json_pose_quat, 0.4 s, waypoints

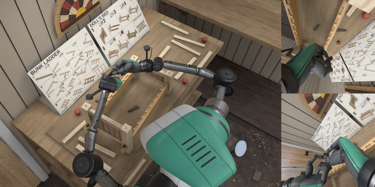R 577 -234 271, 33 94 -6, 89 -33 -32, 0, tips 15 36 124, 16 54 126, 6 44 69, -10 40 61, -21 40 55. L 592 -198 259, 80 -54 -25, 40 18 90, 3, tips 18 -33 107, 19 -58 108, 7 -44 68, -10 -42 60, -22 -40 54. Base. Camera -45 387 1320, 34 -46 -82, -81 -59 0
{"right": {"position": [0.577, -0.234, 0.271], "rotation": [0.483, -0.652, -0.321, -0.488], "gripper": 0.000, "thumb": [0.015, 0.036, 0.124], "index": [0.016, 0.054, 0.126], "middle": [0.006, 0.044, 0.069], "ring": [-0.010, 0.040, 0.061], "little": [-0.021, 0.040, 0.055]}, "left": {"position": [0.592, -0.198, 0.259], "rotation": [0.587, 0.615, 0.495, 0.180], "gripper": 0.003, "thumb": [0.018, -0.033, 0.107], "index": [0.019, -0.058, 0.108], "middle": [0.007, -0.044, 0.068], "ring": [-0.010, -0.042, 0.060], "little": [-0.022, -0.040, 0.054]}, "base": [0.000, 0.000, 0.000]}

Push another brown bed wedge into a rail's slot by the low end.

{"right": {"position": [0.577, -0.235, 0.272], "thumb": [0.017, 0.046, 0.121], "index": [0.018, 0.044, 0.121], "middle": [0.006, 0.044, 0.065], "ring": [-0.010, 0.041, 0.058], "little": [-0.021, 0.041, 0.052]}, "left": {"gripper": 0.005, "thumb": [0.018, -0.031, 0.107], "index": [0.019, -0.060, 0.108], "ring": [-0.010, -0.042, 0.059], "little": [-0.021, -0.041, 0.054]}}
